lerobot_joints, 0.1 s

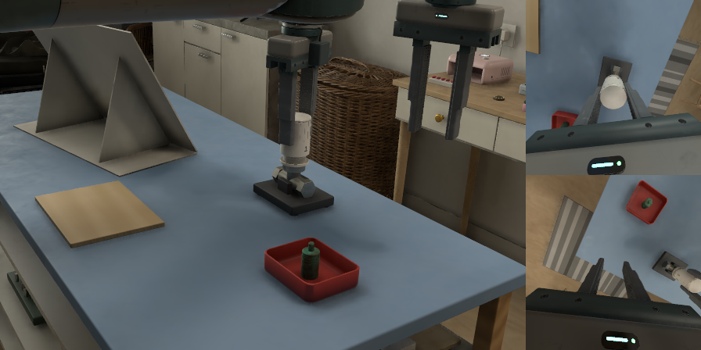R joints 91 17 -83 42 85 -95 4, 814 -224 198, 0 0 -100, -35 94 0, 42. L joints 86 4 -87 49 -95 90 157, 766 26 123, 0 1 -100, 93 38 0, 49. Torso joints 744. Camera 138 -801 457, 52 77 -37, 83 -55 3
{"right_j1.pos": 91.1, "right_j2.pos": 17.2, "right_j3.pos": -83.2, "right_j4.pos": 42.1, "right_j5.pos": 85.4, "right_j6.pos": -95.3, "right_j7.pos": 4.1, "right_grip.pos": 33, "left_j1.pos": 86.1, "left_j2.pos": 4.5, "left_j3.pos": -86.9, "left_j4.pos": 49.5, "left_j5.pos": -95.0, "left_j6.pos": 89.8, "left_j7.pos": 157.2, "left_grip.pos": 38, "t1.pos": 743.8}

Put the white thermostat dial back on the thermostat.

{"right_j1.pos": 91.1, "right_j2.pos": 17.2, "right_j3.pos": -83.2, "right_j4.pos": 42.1, "right_j5.pos": 85.4, "right_j6.pos": -95.3, "right_j7.pos": 4.1, "right_grip.pos": 33, "left_j1.pos": 85.6, "left_j2.pos": 4.3, "left_j3.pos": -87.2, "left_j4.pos": 49.1, "left_j5.pos": -95.2, "left_j6.pos": 89.3, "left_j7.pos": 155.0, "left_grip.pos": 31, "t1.pos": 743.8}
